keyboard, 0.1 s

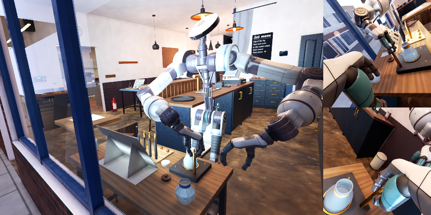R 148 459 850, 3 100 0, 99 -3 -10, 5, tips 20 45 153, 34 72 154, 8 69 153. L 312 445 709, -26 96 5, 95 27 -19, 68, tips 21 -14 153, 34 -102 155, 9 -102 154. Base. Camera 1338, -1 22 98, 100 6 0

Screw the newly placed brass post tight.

R> w1 e8 x5
